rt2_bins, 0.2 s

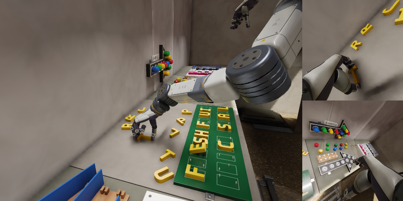R 516 58 461, 0 0 -100, 100 0 0, 96, tips 15 -12 123, 21 106 124, 4 106 125, -13 107 122, -28 104 102. L 283 663 16, -10 8 -99, -58 -81 -1, 51, tips 15 -12 125, 24 -79 125, 6 -79 125, -10 -40 65, -21 -40 58. Base. Camera -345 784 413, 91 -22 -34, -25 -97 -3

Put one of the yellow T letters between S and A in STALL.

0 128 128 128 128 128 128 0 128 128 128 128 128 128 128 128 128 128 128 128 128 128 128 128 128 129 128 128 128 161 128 125 128 127 130 128 128 130 128 128 128 127 128 128 128 128 128 128
